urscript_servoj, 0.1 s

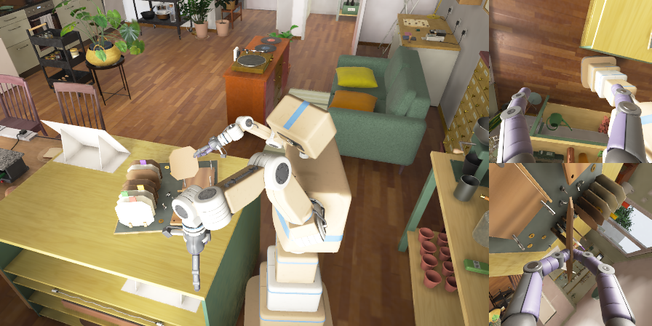R joints 12 46 11 119 -62 -33 39, 500 -360 207, 85 23 -48, 21 69 70, 0, tips 0 -7 145, 0 7 146. L joints 157 1 126 77 84 72 -59, 339 425 442, 0 0 -100, 0 -100 0, 126, tips 0 75 146, 0 -74 147. Torso joints 576. Base. Camera 182 969 1241, 4 -78 -63, -100 -4 -1
servoj([0.2133, 0.8021, 0.1845, 2.0851, -1.0879, -0.5695, 0.6830]) # right
rq_move(255) # right
set_thumb([0.000, -0.007, 0.145]) # right
set_index([0.000, 0.007, 0.146]) # right
servoj([2.7457, 0.0165, 2.1910, 1.3501, 1.4679, 1.2513, -1.0214]) # left
rq_move(0) # left
set_thumb([0.000, 0.075, 0.146]) # left
set_index([0.000, -0.074, 0.147]) # left
set_torso([0.576])
set_base([0.000, 0.000, 0.0000])

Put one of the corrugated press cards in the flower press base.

servoj([0.0820, 0.8274, 0.3529, 2.0378, -1.1221, -0.3799, 0.8786]) # right
set_thumb([0.000, 0.018, 0.130]) # right
set_index([0.000, -0.029, 0.119]) # right
set_base([0.000, 0.000, 0.0006])
